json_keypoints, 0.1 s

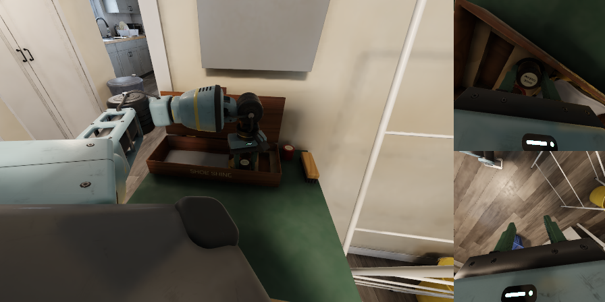R 403 -279 150, 1 0 -100, 93 37 1, 58. L 456 455 43, 0 0 -100, -96 29 0, 46. Base. Head 61 36. Camera 180 77 448, 38 71 -59, 88 -48 0
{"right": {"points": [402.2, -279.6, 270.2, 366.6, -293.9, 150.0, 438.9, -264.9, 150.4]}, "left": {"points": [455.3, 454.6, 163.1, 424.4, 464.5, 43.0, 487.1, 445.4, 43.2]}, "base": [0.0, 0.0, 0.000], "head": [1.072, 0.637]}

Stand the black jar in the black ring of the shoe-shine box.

{"right": {"points": [402.2, -279.7, 270.2, 366.7, -293.9, 150.0, 439.0, -265.0, 150.4]}, "left": {"points": [455.2, 454.5, 163.0, 419.6, 465.7, 42.9, 491.9, 443.7, 43.2]}, "base": [-0.2, 0.1, 0.000], "head": [1.070, 0.637]}
